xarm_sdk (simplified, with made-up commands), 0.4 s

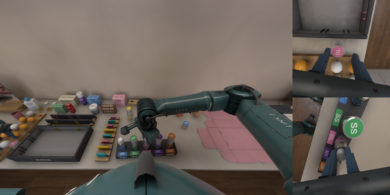R 331 -1 957, 1 0 -100, 80 60 1, 18. L 328 687 924, -1 1 -100, -98 20 1, 48. Base. Head 0 41. Camera 113 0 1407, 75 0 -66, 0 -100 0
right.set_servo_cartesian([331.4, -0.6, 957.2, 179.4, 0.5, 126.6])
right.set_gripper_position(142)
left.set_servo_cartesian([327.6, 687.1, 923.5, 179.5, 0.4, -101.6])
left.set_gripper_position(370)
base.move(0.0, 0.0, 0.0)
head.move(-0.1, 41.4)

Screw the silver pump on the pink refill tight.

right.set_servo_cartesian([331.7, -0.1, 941.9, 179.7, 0.2, 116.2])
right.set_gripper_position(96)
base.move(0.1, 0.1, 0.0)
